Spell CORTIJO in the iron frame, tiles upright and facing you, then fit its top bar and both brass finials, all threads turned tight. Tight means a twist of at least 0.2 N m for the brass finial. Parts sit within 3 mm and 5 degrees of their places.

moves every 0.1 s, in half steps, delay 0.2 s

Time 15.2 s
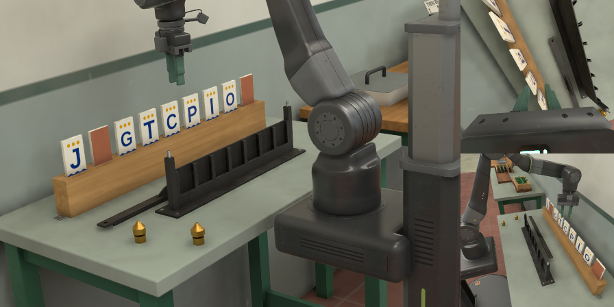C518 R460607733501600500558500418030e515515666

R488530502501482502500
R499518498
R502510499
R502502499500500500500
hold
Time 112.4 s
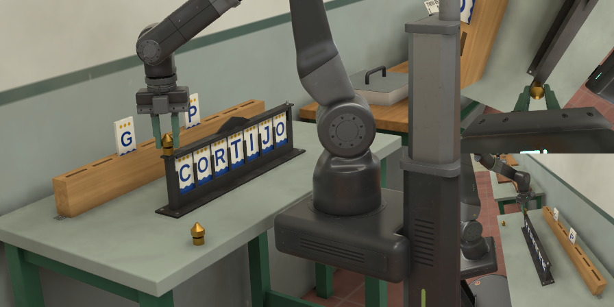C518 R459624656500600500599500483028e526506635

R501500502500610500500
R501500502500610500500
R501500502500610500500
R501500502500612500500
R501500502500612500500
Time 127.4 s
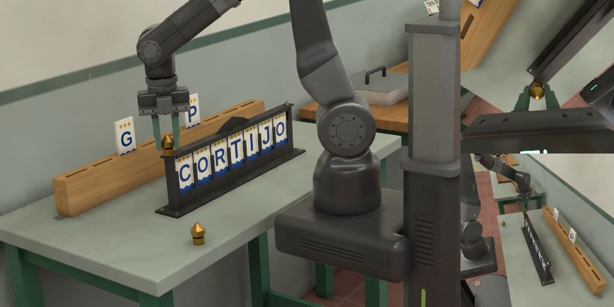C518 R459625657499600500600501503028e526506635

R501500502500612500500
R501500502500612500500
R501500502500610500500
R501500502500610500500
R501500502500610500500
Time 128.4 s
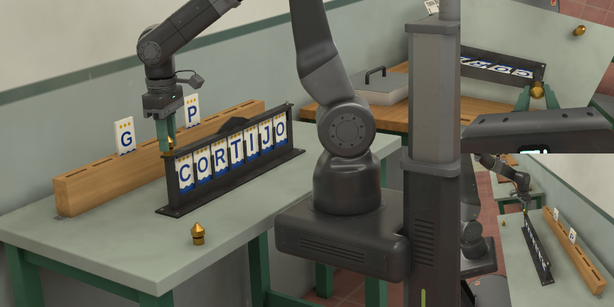C518 R459625656500600501454500411028e526506635

R501500502498612501500
R501500502498610501500
R501500502498610501500
R503500503498610501500
R503500503500612500500
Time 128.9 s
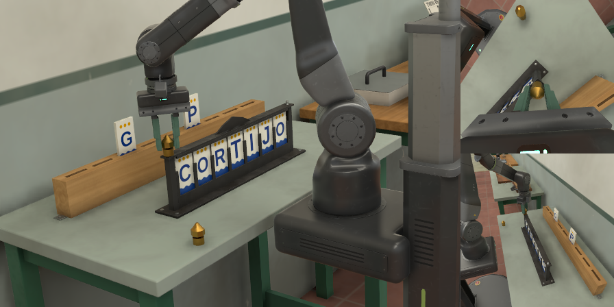C518 R459625656500600500400500494028e526506635

R503500503501612502500
R503500503501610502500
R503500503501608502500
R503500503501594502500
R503500503501574502500
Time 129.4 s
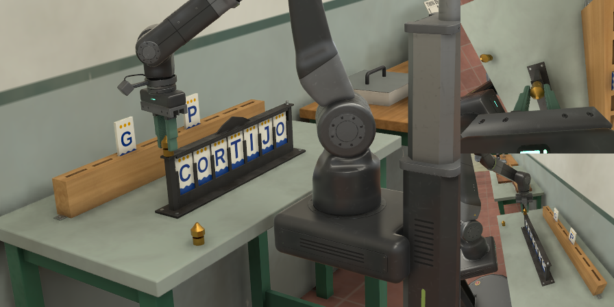C518 R459625656500600500444500583028e525506635

R503500503501542502500
hold
hold
R503500503501500502512
hold
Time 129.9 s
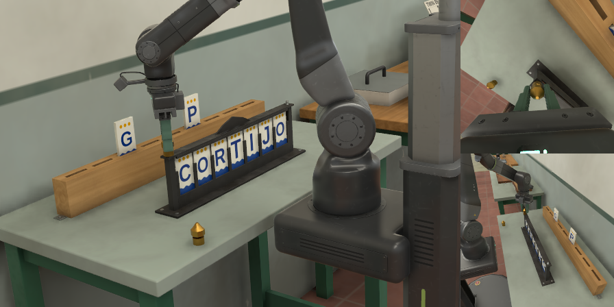C518 R459625656500600500485500599028e525506635

hold
hold
R503500500500494500500
R502498499500470500500
R500498500500442500500
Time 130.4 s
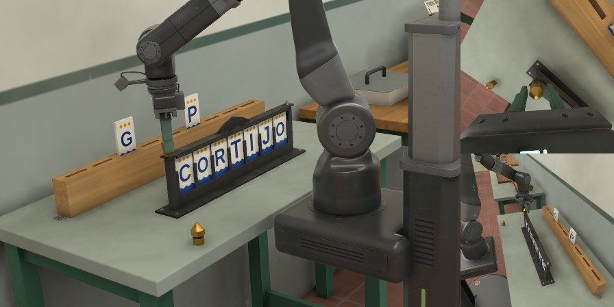C518 R459625657500600500485500599040e526506635

R500500500500416500500
R501500502500398500500
R503500500500390500500
R503498500500390500500
R502498499500390500500
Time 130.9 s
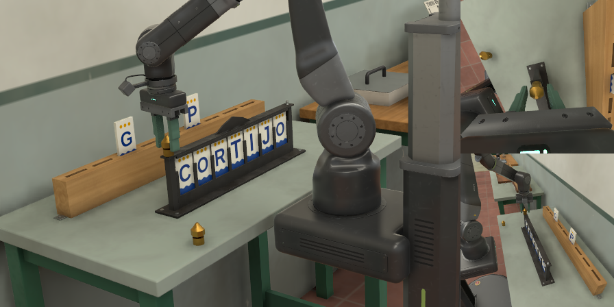C518 R459625657500600500425500566040e525506635

R500500500500388500500
R501500502498388501500
R501500502500390500500
R503498500500390500500
R502498499500390500500
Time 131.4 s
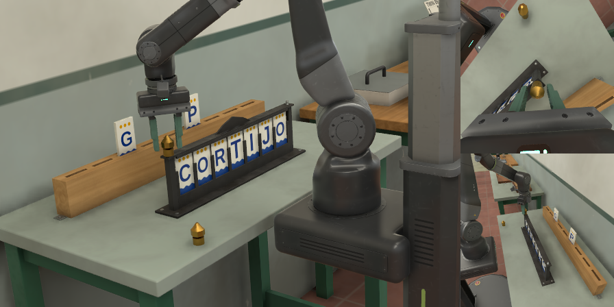C518 R459625657500600500405500469040e525506635

R501498502500390500500
R500500500500388500500
R502500499500388500500
R503500500500390500500
R503498500500390500500
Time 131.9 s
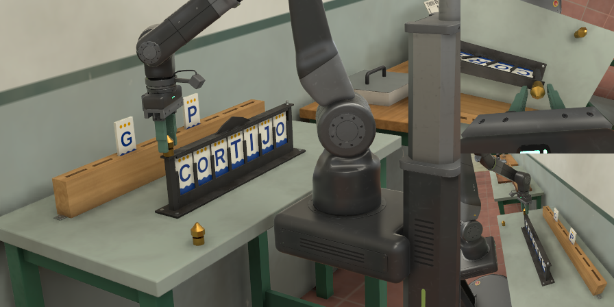C518 R459625657500600500478500402040e525506635

R501498502500390500500
R500500500500390500500
R500500500500388500500
R502500499500388500500
R503498500500390500500
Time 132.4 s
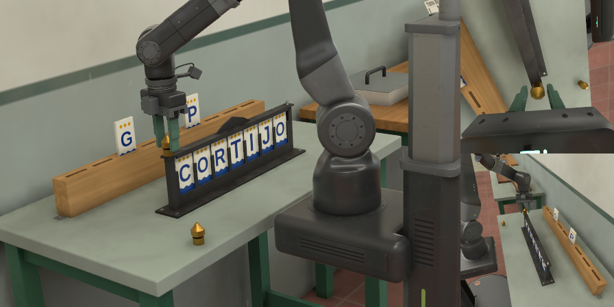C518 R459625657500600500573500431040e525506635

R503498500501390502500
R501500502501390502500
R501500502500388500500
R501500502500392500500
R503498500500406500500
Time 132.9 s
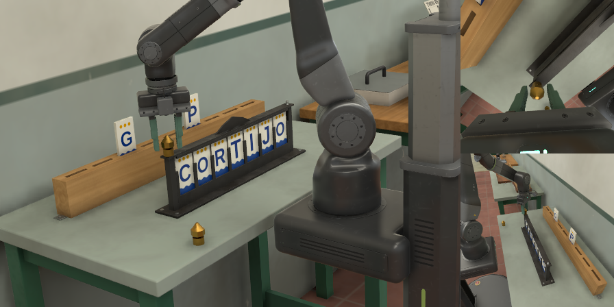C518 R459625657500600500596500528040e526506635

R502498499500426500500
R500498500500458500500
hold
hold
R503500500500502500460
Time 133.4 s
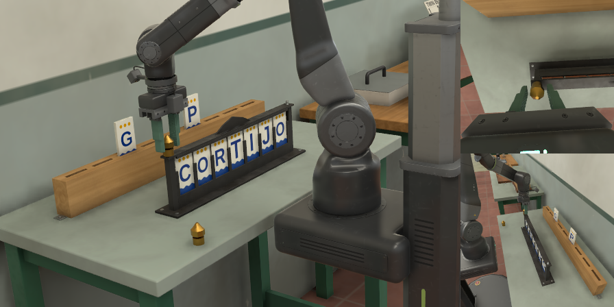C518 R459625657500600500559500581040e526506635

hold
hold
hold
hold
hold
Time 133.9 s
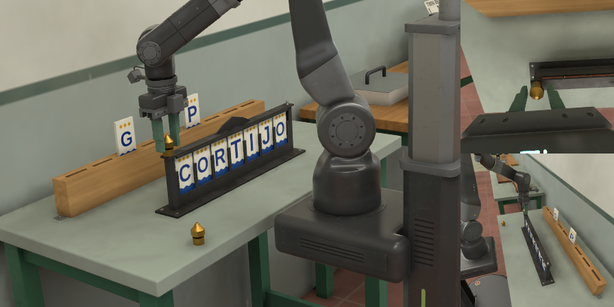C518 R459625657500600500560500580031e525506635

R501498502500502500500
R501498502500522500500
R501498502500546500500
R501498502500574500500
R501500502500598500500
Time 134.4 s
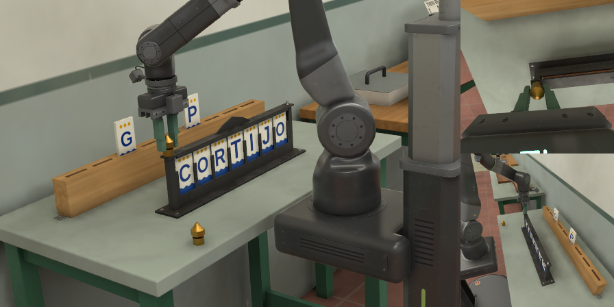C518 R459625656500600500568500573028e525506635

R501500502500608500500
R501500502500608500500
R501500502500608500500
R501498502500608500500
R501498502500608500500
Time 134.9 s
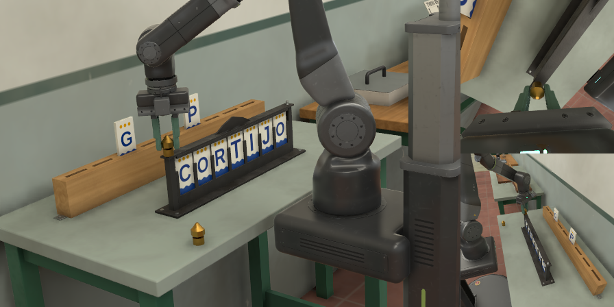C518 R459625656500600500599500490028e525506635

R501498502500608500500
R501500502500608500500
R501500502500608500500
R501498502500608500500
R501498502500608500500
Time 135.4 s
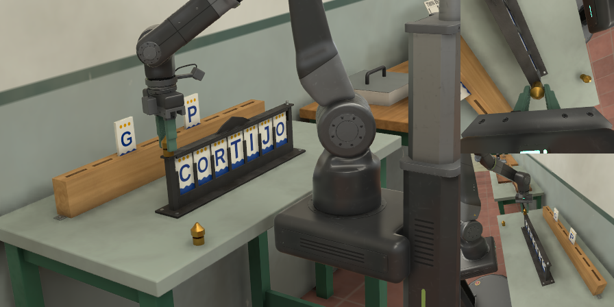C518 R459625656500600500544500410028e525506635

R501498502500608500500
R501498502500608500500
R501498502500608500500
R501498502500606500500
R501498502500590500500
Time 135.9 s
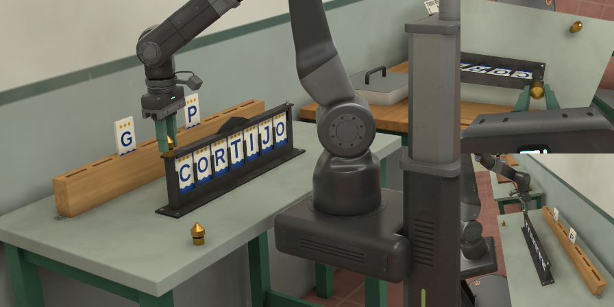C518 R459625656500600500448500415028e525506635

R501498502500570500500
R501500502500546500500
hold
hold
hold
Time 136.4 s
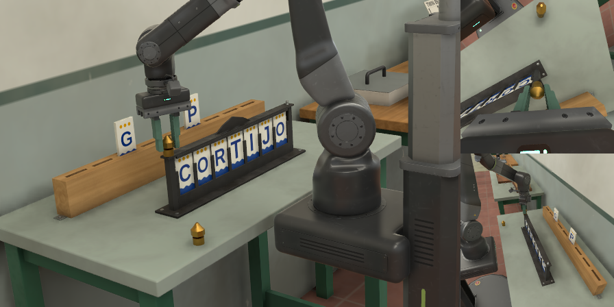C518 R459625656500600500411500454028e525506635

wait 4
R501500502500512500516
hold
R501500502500510500500
hold
hold
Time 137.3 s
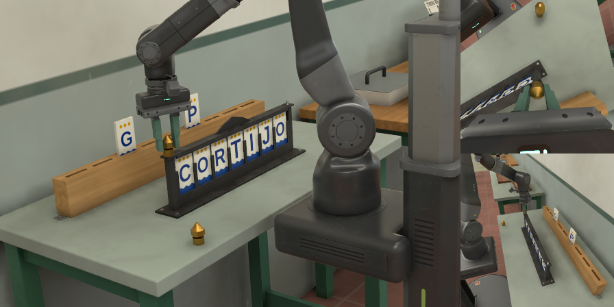C518 R459625656500600500410500456034e525506635

hold
R503494500
R503482500
R502462496
R504438492500498500500
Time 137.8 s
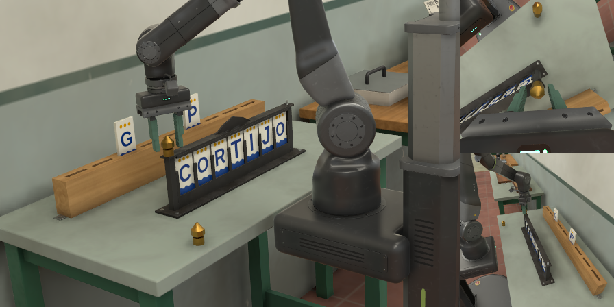C518 R459625657500600500409500459044e525506635

R513444471500482500500
R524472438500456500500
R531502418500434500508
R529520416500422500500
R529532422500418500500
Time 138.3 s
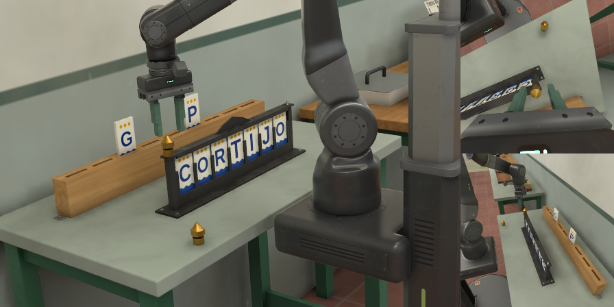C518 R462614647500600500420500440044e536503633

R527540426500416500500
R527546429497416500500
R525550433497416500500
R523556437500418500500
R521562441500418500500
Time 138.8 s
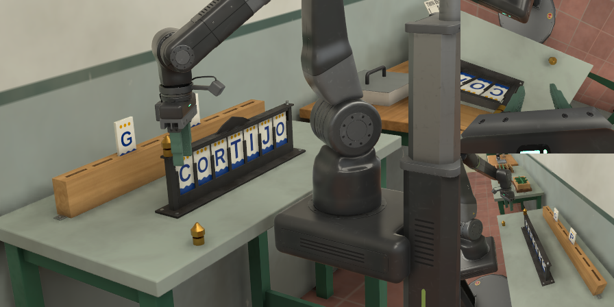C518 R470625626500600500485500401052e538503629

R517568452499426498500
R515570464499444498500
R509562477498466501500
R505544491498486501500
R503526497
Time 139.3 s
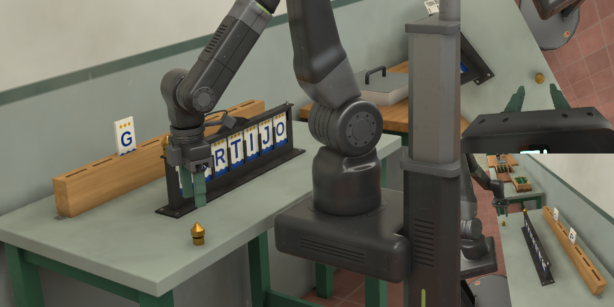C518 R474642613500600501548500412052e527506620

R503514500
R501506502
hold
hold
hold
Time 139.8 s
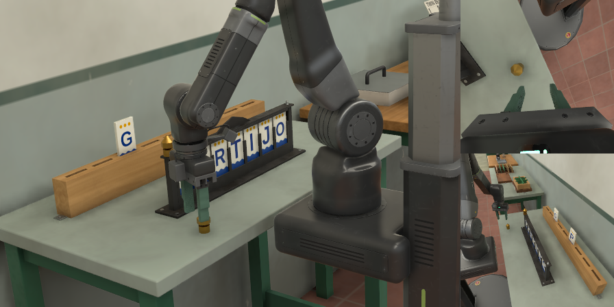C518 R475648612500600500551500414052e520509616

hold
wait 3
R502498512
R503498526
R508500548
R512500565
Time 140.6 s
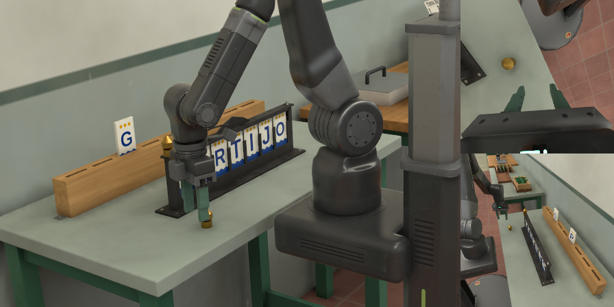C518 R474648613500600500551500414052e520509617

R513498569
R514498564
R510500546
R504500530
R503500516
